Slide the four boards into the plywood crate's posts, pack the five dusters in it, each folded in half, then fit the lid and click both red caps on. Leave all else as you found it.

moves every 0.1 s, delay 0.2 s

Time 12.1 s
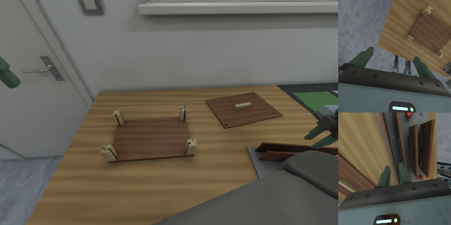C545 R626596308500600500492500400025e648545233 L418530294500600501595499531110e378511238 E482545

R500520501
R500521499
R500516500
R500513500
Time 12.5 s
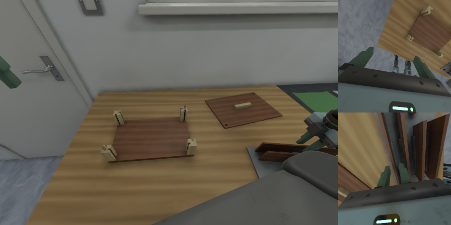C545 R627605308500600499491499400025e648546234 L418530294500600501595499531110e378512238 E482545

R500507500
hold
hold
R500500500500500500475
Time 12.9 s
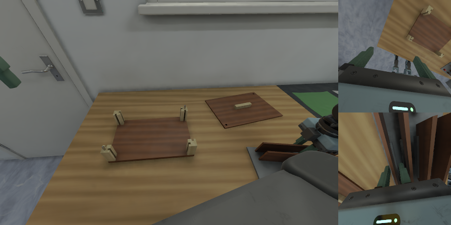C545 R627611308500600500491500400025e648546235 L418530294500600501595499531110e378511238 E482545

hold
hold
hold
hold
hold
